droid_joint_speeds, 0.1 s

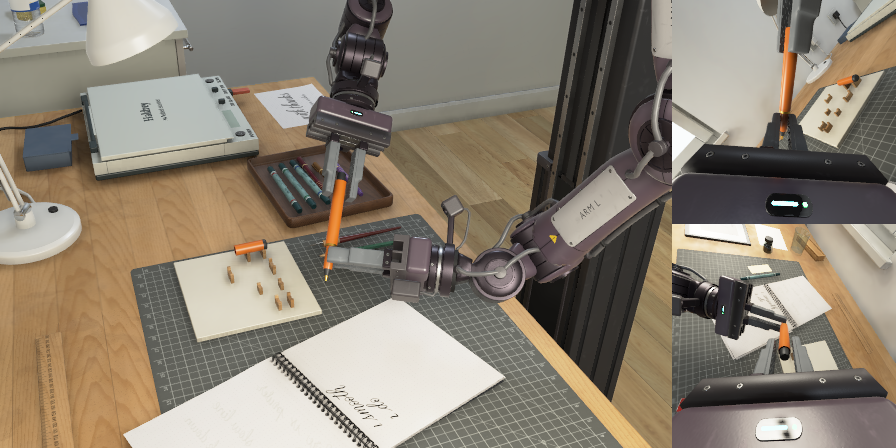R joints -18 56 -50 116 -4 -8 172, 266 -60 927, 39 69 -61, 91 -22 34, 23. L joints -10 13 -75 54 65 37 -11, 295 12 867, 88 -47 3, -27 -55 -79, 10. Torso joints 921. Base. Camera 562 778 1432, -28 -80 -53, -95 33 0

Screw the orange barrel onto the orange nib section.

[-0.12, 0.46, 0.05, 0.32, 0.08, 0.07, -0.26, 0.79, 0.00, 0.00, 0.00, 0.00, 0.00, 0.00, 0.00, 1.00, 0.000, 0.000, 0.000, 0.00]
